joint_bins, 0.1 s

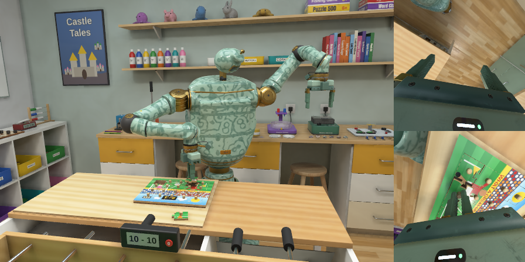R joints 76 57 -85 130 -144 103 -68, 380 -222 62, 0 1 -100, 95 31 0, 10. L joints 25 138 -9 117 163 -91 39, 354 415 359, 0 0 -100, 0 100 0, 110. Torso joints 246. Base. Camera 1667 -395 555, -97 15 -21, 16 99 -2

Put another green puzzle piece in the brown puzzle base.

127 127 127 127 127 127 129 0 128 128 128 128 128 128 128 255 128 128 128 128
